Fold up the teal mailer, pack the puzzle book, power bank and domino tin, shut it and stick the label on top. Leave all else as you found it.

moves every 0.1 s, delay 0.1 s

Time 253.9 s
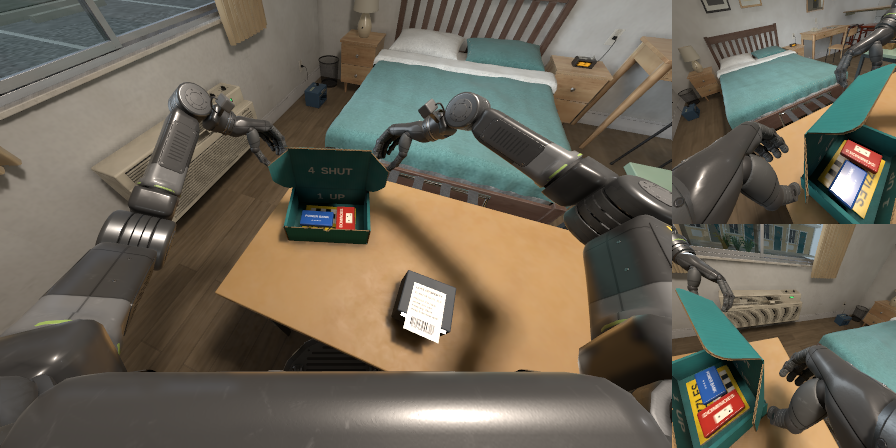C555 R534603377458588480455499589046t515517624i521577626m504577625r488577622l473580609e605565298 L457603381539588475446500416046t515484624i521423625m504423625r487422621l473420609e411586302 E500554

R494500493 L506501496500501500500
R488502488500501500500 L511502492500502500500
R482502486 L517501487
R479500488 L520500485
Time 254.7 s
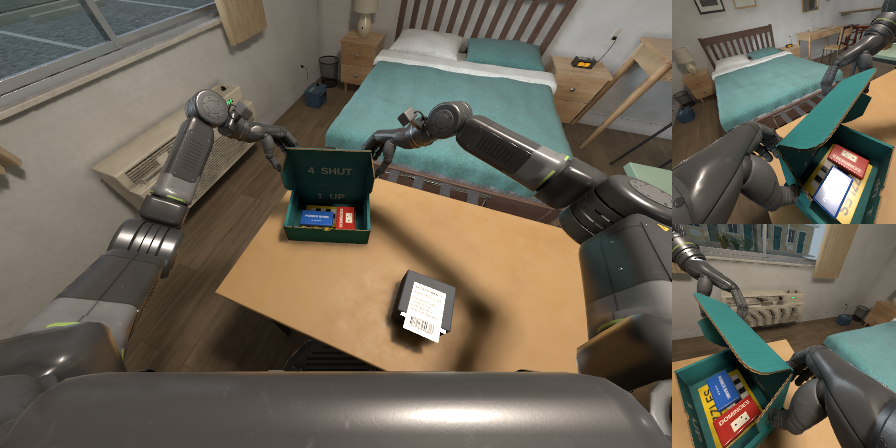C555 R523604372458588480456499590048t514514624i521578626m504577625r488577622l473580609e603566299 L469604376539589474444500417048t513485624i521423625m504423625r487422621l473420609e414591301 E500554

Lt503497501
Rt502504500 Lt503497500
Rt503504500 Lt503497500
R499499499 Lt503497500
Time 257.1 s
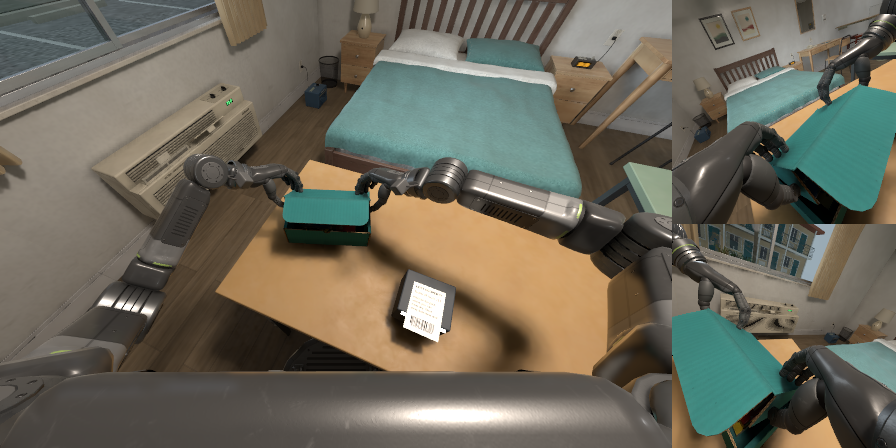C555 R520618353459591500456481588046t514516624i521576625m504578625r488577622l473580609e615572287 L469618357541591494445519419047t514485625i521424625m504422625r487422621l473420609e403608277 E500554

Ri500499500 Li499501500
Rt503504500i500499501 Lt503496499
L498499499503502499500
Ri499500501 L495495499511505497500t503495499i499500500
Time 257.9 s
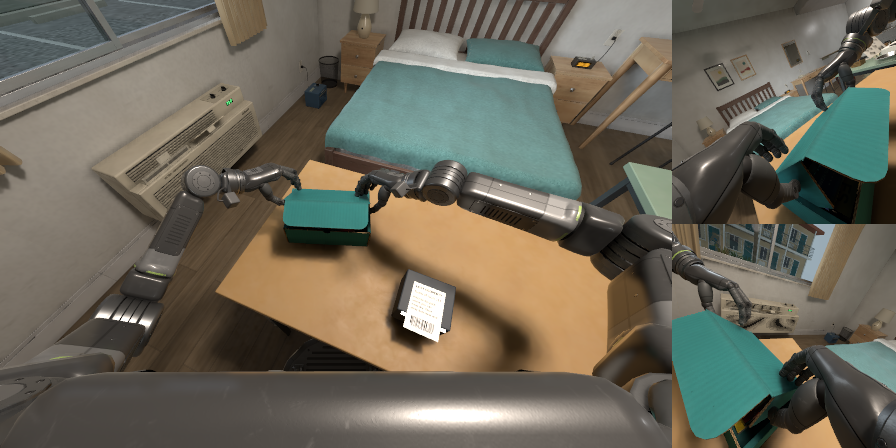C555 R520619353459591500456481588046t515516624i521577626m504578625r488577622l473580609e615572287 L468618361550586513436547439043t517481624i520424625m504423625r487422621l473420609e402611272 E500554

R506494500t503499500i500504499m500502500r500505500l500505500 L503516502514506496500
R520478500t503494500i500510499m500508500r500508500l500506500 L503514499t498503500
R524461499501501500500t503492500i500510499m500508500 L502510499
R515451494505504499500t500493500i500506500m500505500e515477489 L501505498
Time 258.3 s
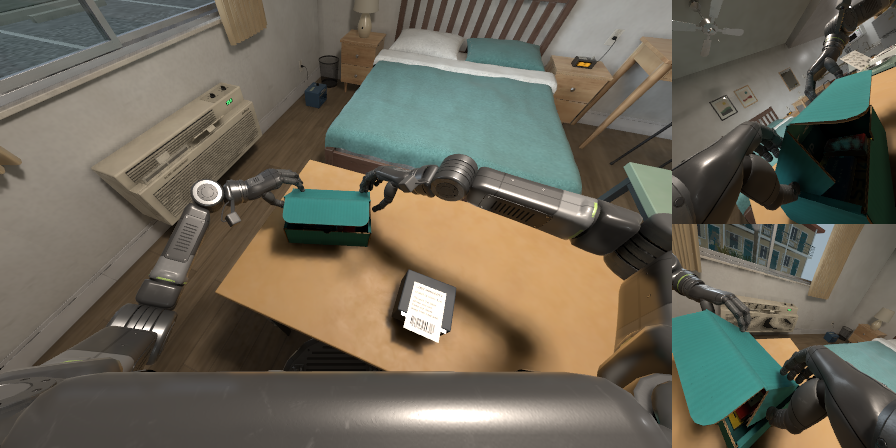C555 R526613353459591499456481588054t517514624i521583625m504583625r488583622l473585609e617570285 L469624362556579523435560452046t515483624i521421625m504423625r487422621l473420609e407615269 E500554

R498458489508507498500t498496500i500501500l500502500 Lt500502500
R485471487513511497500r500501500l500502500
R478483486516514496500l500502500e489524506
R473489485519516496500t499500500i500499500e477538513 Li500503500
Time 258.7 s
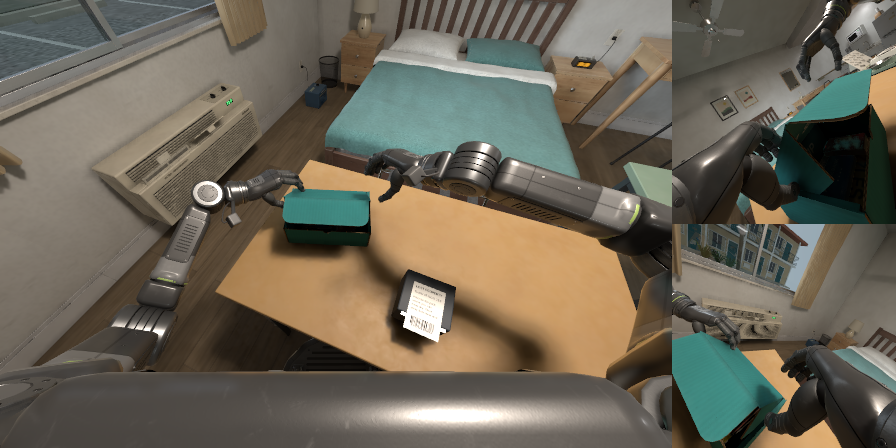C555 R524598349464592517466470589063t516508624i521586625m504585625r488586622l473587609e620565282 L469624363556579524436560452046t515483624i521421625m504423625r487422621l473420609e407615269 E500554

R469492483522518496500 Lt500503501i500504500
R466494481523519496500 Lt501503501
R465496481523519496500 Li501504500
R464503480523520496500e430545523 Li501504500
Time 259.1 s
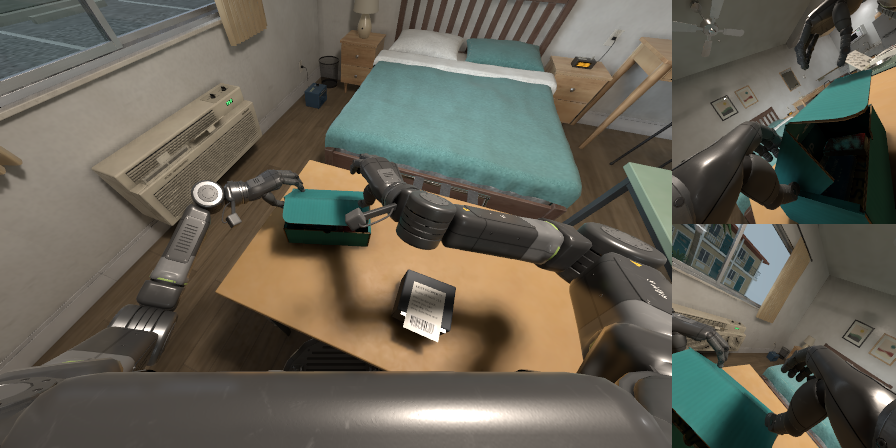C555 R512595344478582552486444582062t515508624i521586625m504585625r488586622l473588609e607582290 L469624363556579524436560452046t515483624i521421625m504423625r487422621l473420609e407616269 E500554

R465510480523520496500 Li501505500
R464516479521518495500e429542501 Lt501504501
R465519480518515495500e436543486
R476514486512509497500e458530485 Li500506500
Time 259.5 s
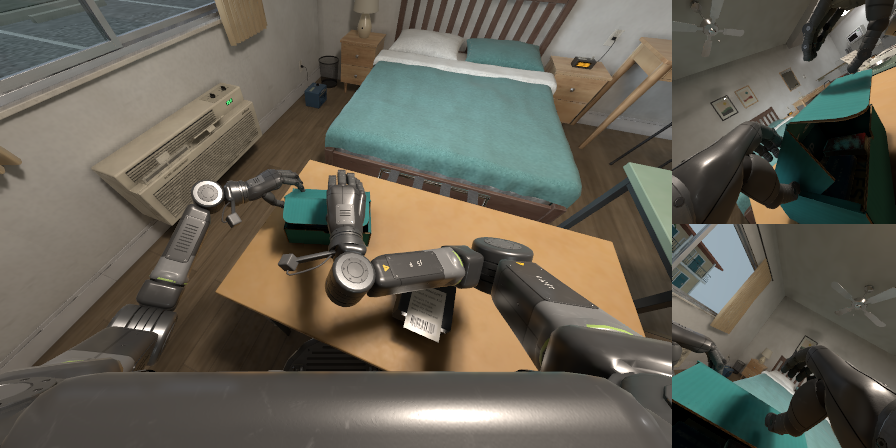C555 R498598336500562578502422562062t515508624i521585625m504585625r488586622l473588609e578600296 L469624363556579524436560452046t515483625i522421626m504423625r487422621l473420609e408615269 E500554

R491505494e483512492 Lt500505500
R500500499 Li500506499
R502500500500500500500
R501500500
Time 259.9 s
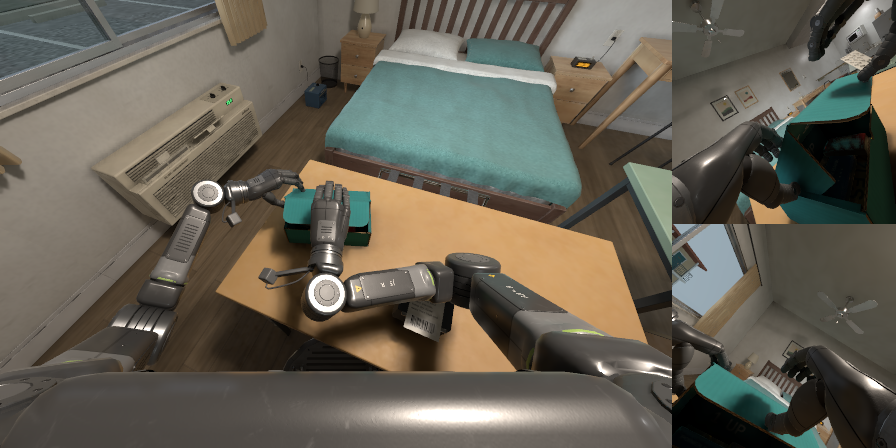C555 R494601334505556582504417556062t515508624i521585625m504585625r488586622l473588609e568608292 L469624363556579524436560452046t515483625i521422626m504423625r487422621l473420609e408615269 E500554

Lt501505500i499505499
R500506504500496500500e510502495 L501503497501501499500
R501516508500491500500e521505489 L500503497502500497500
R502520509500488500500e528502489 L500503497i500506500
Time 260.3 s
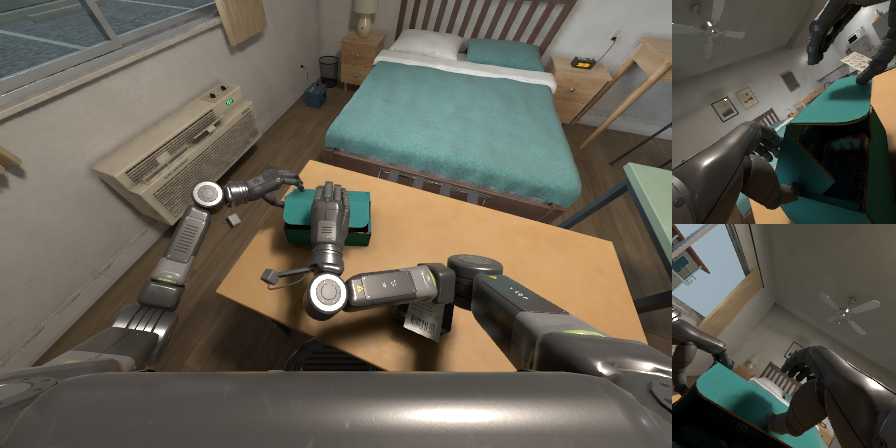C555 R493603335502556583502417556062t515509624i521585625m504585625r488586622l473588609e569608291 L469624363558578525436562454046t515483624i520422625m504423625r487422621l473420609e408616269 E500554

R502518507500487500500
R501514507500487500500 L501503498500501500500t501506500
R501513508500487500500t500499500
R501510510500491500500 Lt501507500i501503499
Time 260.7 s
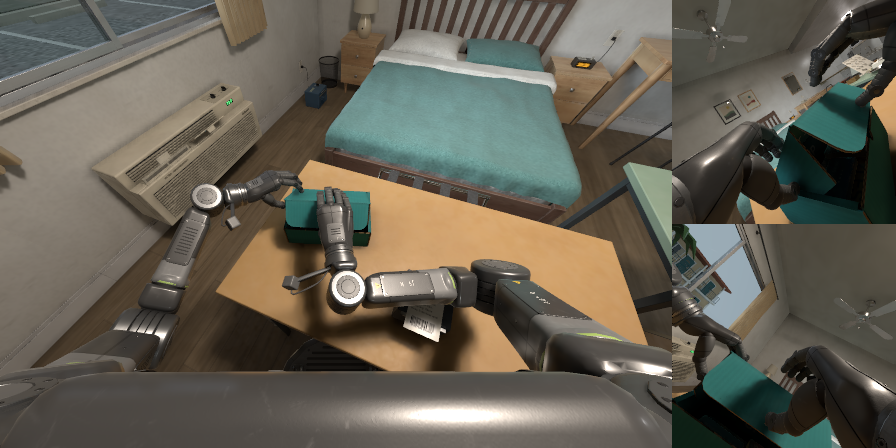C555 R493610339487556582491417556061t515509624i521585625m504585625r488586622l473588609e580608288 L469624362559577526438563454044t514483624i520425626m504423625r487422621l473420609e408617268 E500554

R501508511
R501506512 Lt502507501i501502500
R501505512t500499500 L501503499499500501500i500501500
R501506508 L504503500493500509500i500501500
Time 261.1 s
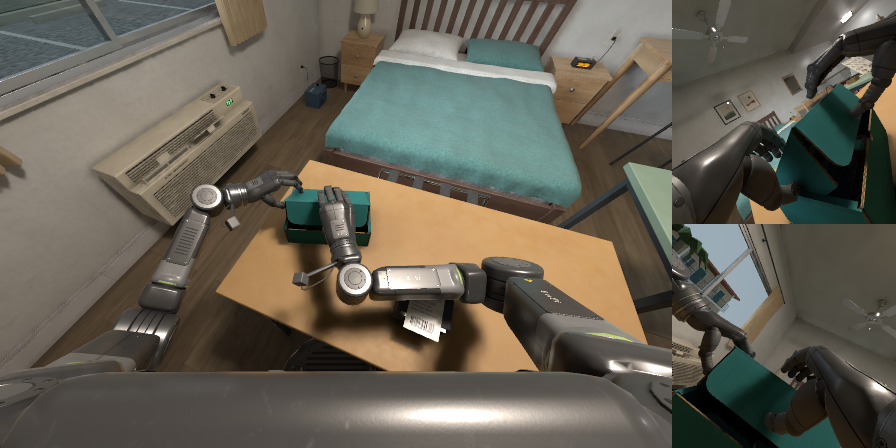C555 R493613343483557581488418555062t515508624i521585625m504585625r488586622l473588609e584605288 L469624362559577526438563454044t514483624i521425625m504423625r487422621l473420609e408617268 E500554

R501509503t500499500e500500501 L507505502486501519500t502508501i500499500
R501511499 L507506503485501520500
R501510498 L504507503488499516500
R500510496t499500500 L503507501490499513500t502507500
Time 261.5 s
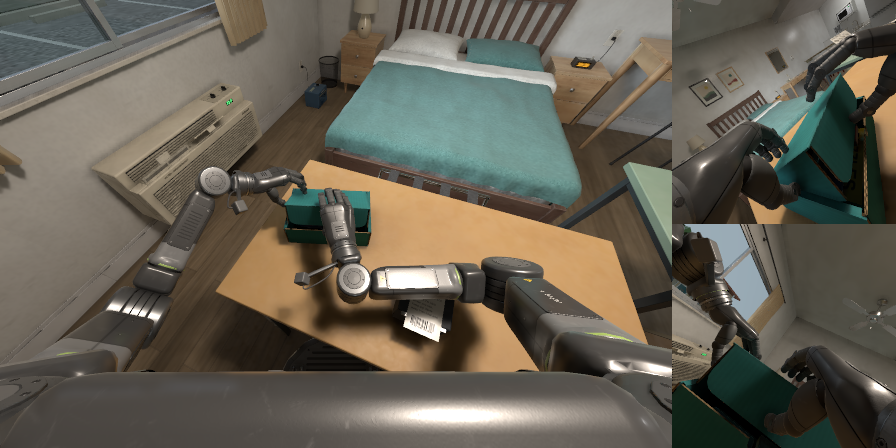C555 R493617343483557581488418555063t516507624i521585625m504585625r488586622l473588609e584605288 L470625363541590513426541447046t515484624i521424625m504423625r487422621l473420609e405611276 E500554

R500511495 L503507501491500512500i500501500
R505515495490501498500t499501500 L502507500492500510500i500501500
R510520495477503496500t499502500e504497500 L502507500493500509500
R509515494469504494500t499502500e499494507 L502507500494500509500t499499500i499502500m500501500
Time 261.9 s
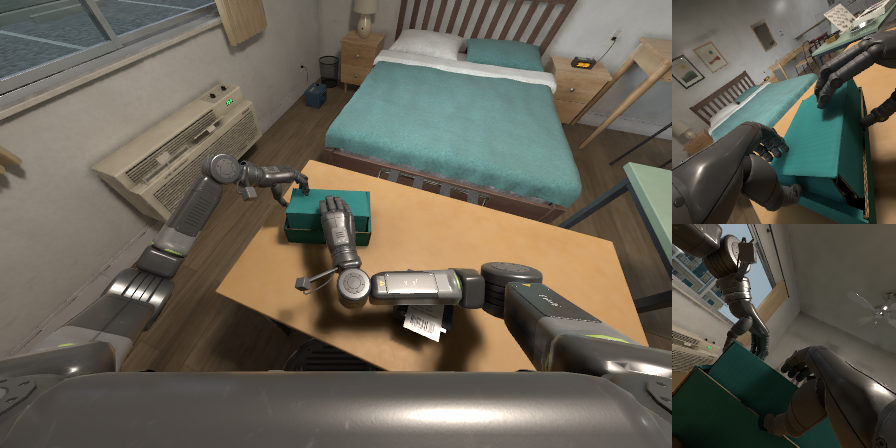C555 R494623341485565575487424563062t516508624i521585625m504585625r488586622l473588609e584607286 L471626364528596503422525443051t517488624i522422625m504423625r487422621l473420609e406606283 E500554

R504508494467504493500t496497500e491492513 L502508500493500509500t499487499i499506500m500503499
R501504495468503494500t495492500e486492515 L501507501494499509500t500477497i499510499m500505499
R498500497471503495500t499498500e483492516 L501505501495499508500t501479497r500506500l500506500
R498502497474503496500 L501505500496500507500t502484498i500506499m500502500r500499500l500500499
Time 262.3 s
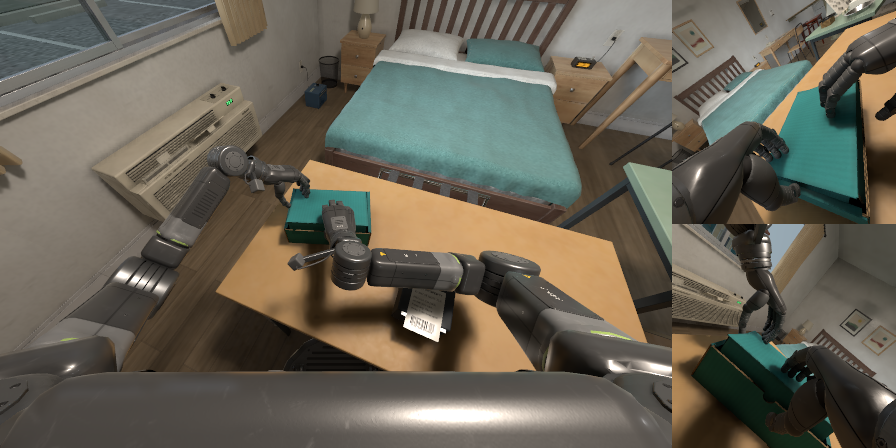C555 R496628338494592539487461591062t514508624i521586625m504586625r488586622l473588609e582604290 L471627364518598495420512442040t515480624i521426625m504425625r487422621l473420609e408603287 E500554

R498503498478503497500t501500500 L501504500496500506500t502488498i500505499m500505500r500508500l500509500
R499504499485503498500 L501504500497499504500t502497500i500500501r500507500l500507500
R501505499491502499500m500498500 L501503499r500508500l500508500
R501504499 L500502498t501501500r500504500
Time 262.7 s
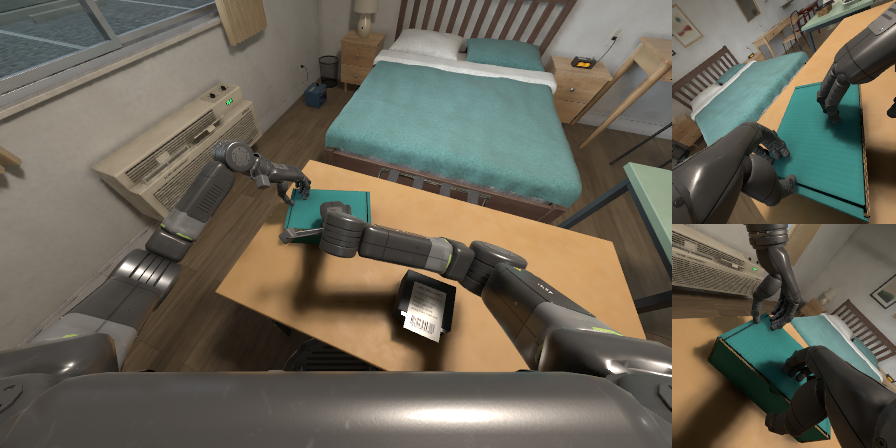C555 R495629336499599512490488599063t515508624i521586625m504586625r488586622l473588609e575603294 L471628364512599492419505442029t515473623i521432625m504427624r487431622l473429609e409601290 E500554

R501502499499500500500 Lt500506501i500496500m500500501r500495500l500495500
Lt499511501i500492500m500493501r500490500l500489500
Lm500492501l500490500
Lt499512501m500491501
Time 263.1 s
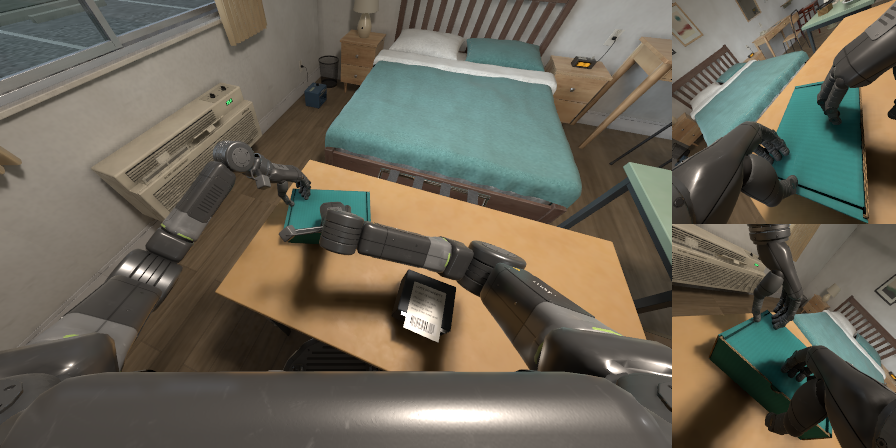C555 R495630336499599510490489599062t515508624i521585625m504586625r488586622l473588609e575603294 L471628364512599492419505441034t516475623i521426625m504427625r487425622l473423609e409601290 E500554

Rm500498500 Lt499513501m500494501
R501499499 L498500499t499514501
R507483497503499500500 L492485499499499502500t498514501
R517464494508499501500t500502500i500498500m500498500r500499500l500498500e517489504 L484467500t498505501i500501500m500499500r500502500l500501500
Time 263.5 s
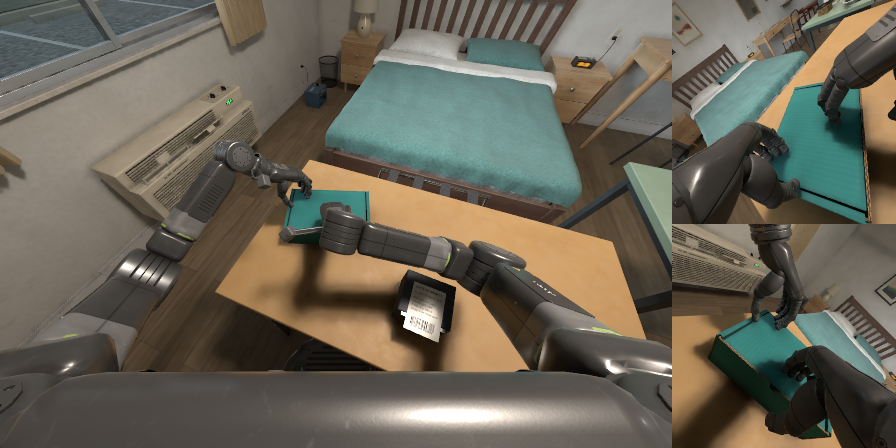C555 R496629336499599511490489599062t515508624i521585625m504585625r488586622l473588609e575603294 L471628363512599491419504441046t516482624i521423625m504420626r487422622l473420609e409601290 E500554

R531464489517498503500t500507500i500492500m500494500r500493500l500493500e538490492 L469466501500498504500t499489500i500507500m500508500r500507500l500507500
R545480485525497505500t500512500i500488500m500489500r500488500l500488500e560495472 L454480501500497506500t500487500i500511500m500513500r500511500l500512500
R552495486530497506500t500512500i500488500m500488500r500488500l500489500e570496455 L446490502500496507500t500487500i500505500m500512500r500505500
R551502490530497505500t500511500i500488500m500488500r500488500l500489500e568493447 L445494502499496508500t500495500i500505500m500506500r500505500l500505500
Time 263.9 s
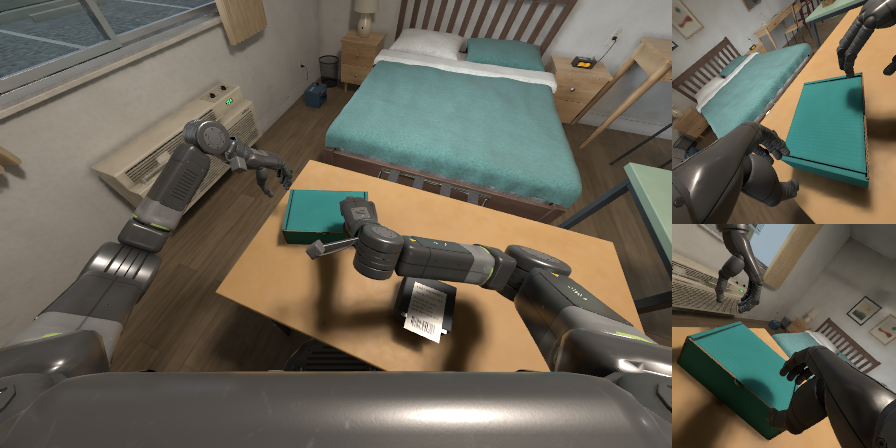C555 R510618333494593537488462592045t515516624i521576625m504577625r488577622l473579609e590600290 L456617364506599491421499439033t515477625i521431625m504429626r487431622l473429609e403595290 E500554

R552503489530496505500t500510500i500495500m500495500r500495500l500496500e564486441 L444495504499496508500t500496500m500504500
R553500484530496505500t500503500i500495500m500495500r500494500l500495500e558478439 L446496504500496507500t501488496i500509498m500505498
R555494478530496505500t500503500i500497500m500497500l500496500e551470442 L446496503500496507500t500499500i500501500m500501500
R555487474530496505500t500505499i500496500e541464449 L445495503500496507500m500500499
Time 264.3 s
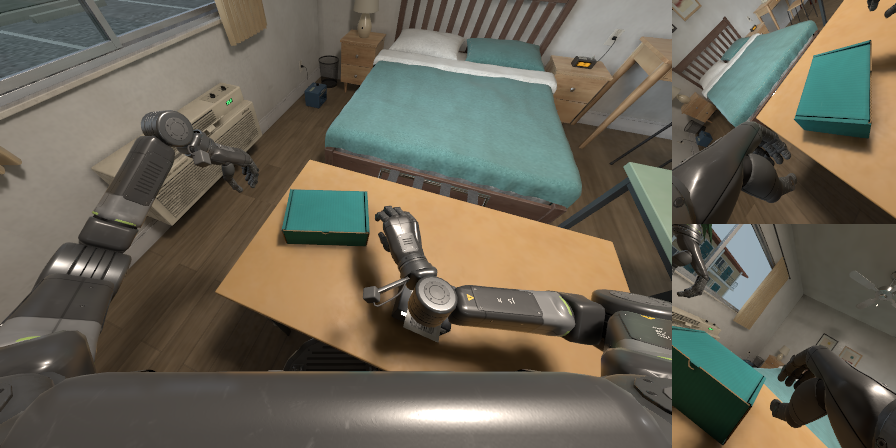C555 R531617329486567573489426566027t515526625i521568625m504568625r488568622l473571609e616594266 L432616366496599491425491434017t515468623i521437624m504435625r487433622l473431609e394590287 E500554

R538489479521496503500t500500499i500499500m500499500l500499500 L461496502500497505500m500499501
R516495489510497501500t500505499i500497500m500498500 L483497501500499503500
Rt500499500i501500500m500499500
Rt500500501m499500500
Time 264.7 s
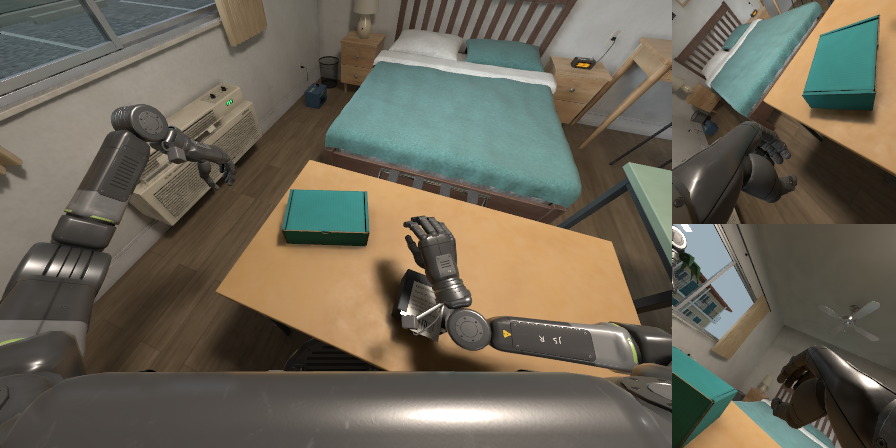C555 R544612323480547586489412546021t515529624i521565625m504565625r488567622l473569609e628583253 L419615367490599490428486432023t515472625i521434625m504434626r487434622l473431609e389586286 E500554

Ri500501500m500501500
L500499499
R501499499
R502499499 L500499499
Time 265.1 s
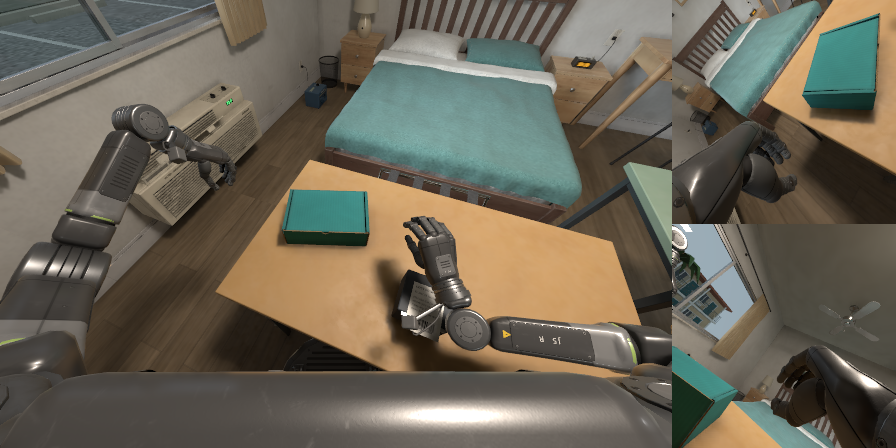C555 R544613323480547586489412546022t515528625i521565625m504566625r488567622l473569609e628583252 L419615367490599490428486432023t515472625i521434625m504434626r487434622l473431609e389586286 E500554

L501499499
hold
hold
hold
B498502496
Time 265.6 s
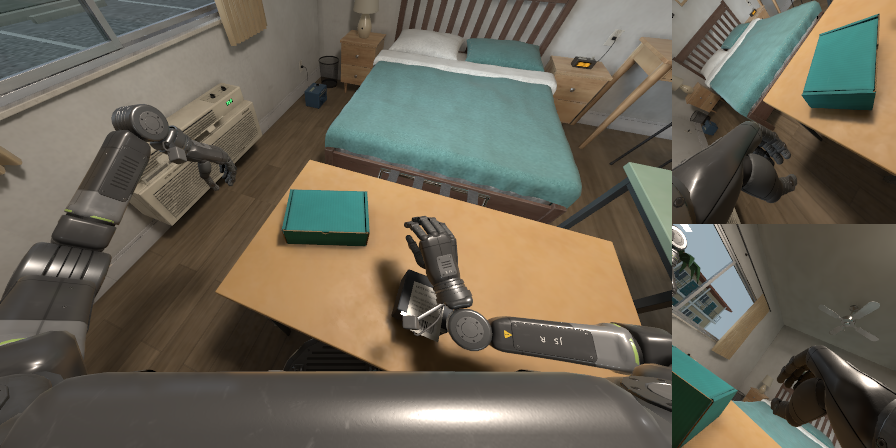C555 R544613323480547586489412546022t515528625i521565625m504566625r488567622l473569609e628583252 L419615367490599490428486432023t515472625i521434625m504434626r487434622l473431609e389586286 E500554

B494506486
B488513472
B483519459
B478525448
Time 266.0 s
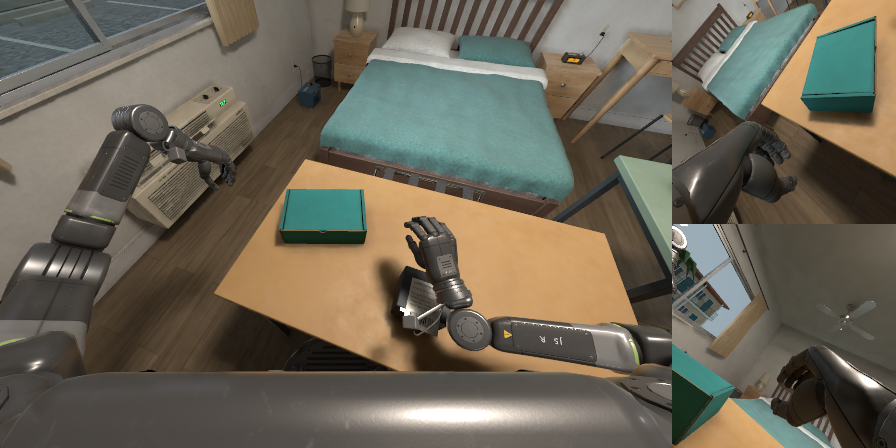C555 R544613323480547586489412546022t515528625i521565625m504566625r488567622l473569609e627583251 L418615367490599490428485432023t515472625i521434625m504434626r487434622l473431609e388586285 E500554

B475530439
B472533432
B471535426
B470537424
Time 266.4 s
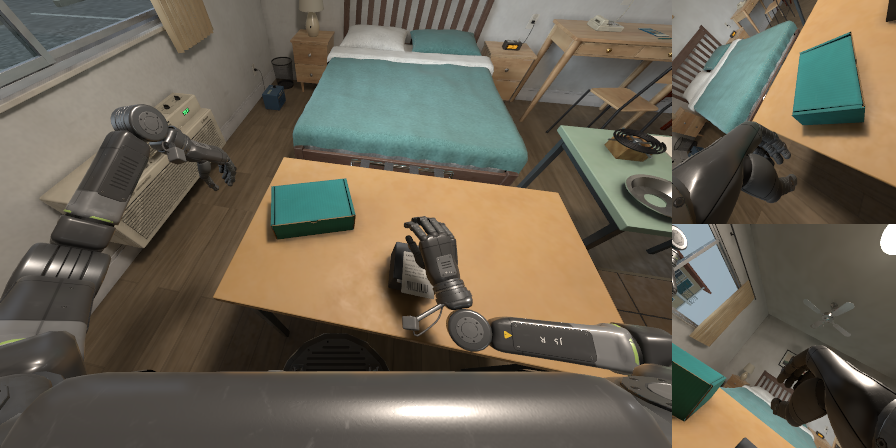C555 R544613323480547586489412546022t515528625i521565625m504566625r488567622l473569609e628583252 L418614367490599490428486432023t515472625i521434625m504434626r487434622l473431609e388586286 E500554

B470537424
B470535427
B472533431
B475530438
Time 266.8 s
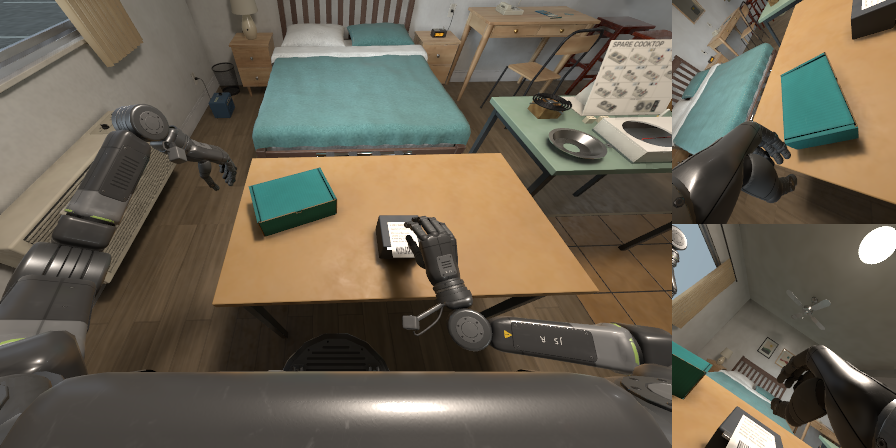C555 R545612323480547586489412546022t515528625i521565625m504566625r488567622l473569609e628583252 L419614367490599490428486432023t515472625i521434625m504434626r487434622l473431609e389586286 E500554

B479525448
B483519459
L501500502 B488513471
B493507483
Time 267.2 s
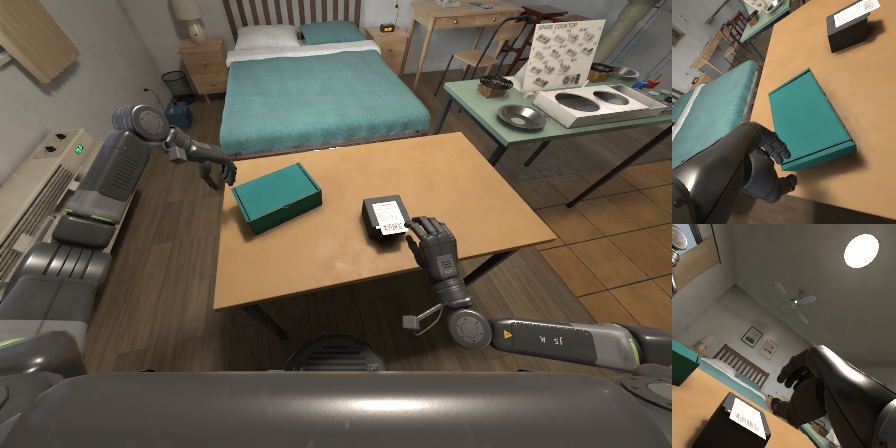C555 R545612323480547586489412546022t515528625i521565625m504566625r488567622l473569609e629583253 L419614367490599490428486432023t515472625i521434625m504434626r487434622l473431609e390586287 E500554

hold
hold
hold
hold
